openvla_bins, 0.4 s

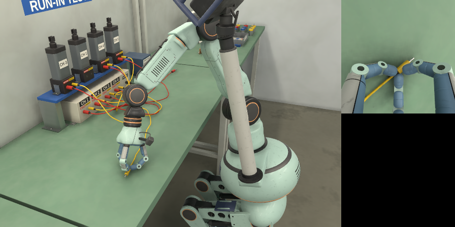R -140 190 973, -9 99 7, -95 -6 -30, 9, tips 0 -11 132, 15 8 130, -8 6 132. Base. Camera 631, -3 -88 -48

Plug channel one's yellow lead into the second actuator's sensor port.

128 116 121 128 128 128 0 128 128 127 127 128 127 129 128 127 128 128 128
